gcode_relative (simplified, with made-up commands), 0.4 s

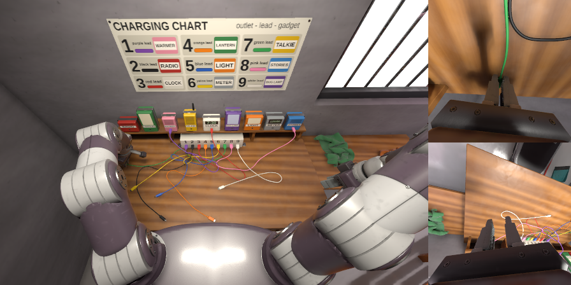R 296 -416 1027, 24 21 -95, -48 87 7, 26. L 494 460 837, 7 35 -94, -98 20 0, 11. Base. Head 0 52. Camera 17 0 1621, 61 0 -79, 0 -100 0

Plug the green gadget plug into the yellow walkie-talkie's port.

T2 G91 G1 X0.0 Y-0.5 Z6.6 A0.0 B0.0 C-0.2 S0.4
